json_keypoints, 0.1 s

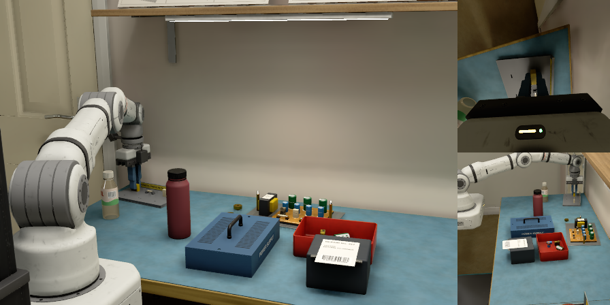R 773 269 30, 0 0 -100, 99 -17 1, 10. Base. Camera -681 -627 546, 90 36 -24, 37 -93 -2
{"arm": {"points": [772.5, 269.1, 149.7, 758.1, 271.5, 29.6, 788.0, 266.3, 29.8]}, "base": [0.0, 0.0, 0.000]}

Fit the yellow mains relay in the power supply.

{"arm": {"points": [771.6, 269.1, 164.3, 762.3, 270.6, 44.2, 782.4, 267.1, 44.4]}}
